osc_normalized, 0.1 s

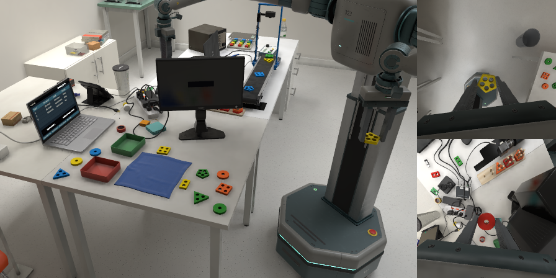R 612 -687 318, -1 -1 -100, 3 100 -1, 50. L 413 333 354, -1 -1 -100, 84 -54 0, 53. Base. Camera 1361 870 970, -45 -71 -54, -84 54 0

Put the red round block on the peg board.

[-0.009, -0.003, 0.003, 0.001, -0.004, 0.000, 0.37, -0.010, -0.003, 0.005, 0.001, -0.004, 0.000, 0.34, -0.055, -0.085, 0.000]
